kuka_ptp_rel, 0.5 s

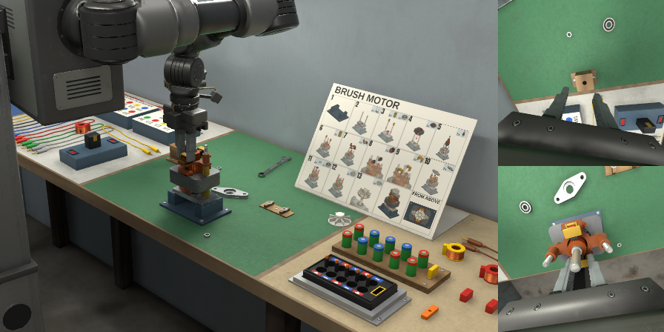R joints 91 2 -113 121 -70 -10 19, 351 -50 1038, -1 -1 -100, 14 -99 0, 25. L joints 95 27 -121 94 -61 3 -128, 540 240 1032, 1 0 -100, -97 24 -1, 45. Torso joints 928. Base. Camera -483 -1360 1678, 57 72 -40, 79 -61 1

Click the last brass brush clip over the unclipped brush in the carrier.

R: PTP_REL {A1 -1.37, A2 -0.01, A3 -0.82, A4 -1.50, A5 0.43, A6 -1.00, A7 -1.45}
R: GRIP(15.6)
L: PTP_REL {A1 -0.07, A2 -0.14, A3 -0.05, A4 -0.52, A5 0.03, A6 0.29, A7 -0.32}
